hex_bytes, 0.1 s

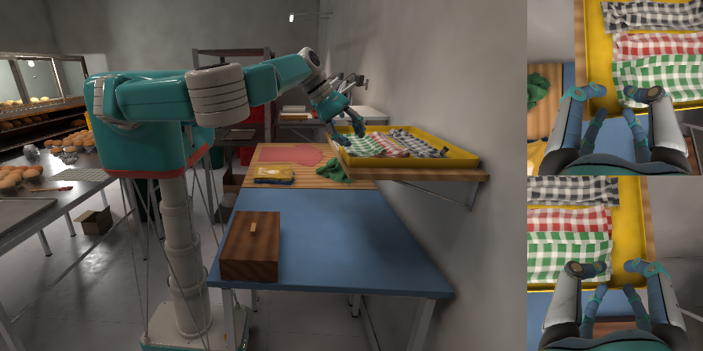R 226 171 682, 62 78 -7, -63 43 -65, 37, tips 0 -25 123, 25 0 123, 0 25 123, -25 0 123. L 254 171 953, 60 78 -17, 42 -50 -76, 36, tips 0 25 123, 25 0 123, 0 -25 123, -25 0 123. Base. Camera 567, -1 38 93, 100 2 0

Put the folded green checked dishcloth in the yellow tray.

8167FB7C1800800800B4D80080080080080080080080080080080080081380F7C9800800800B71800800800800800800800800800800800800800800800
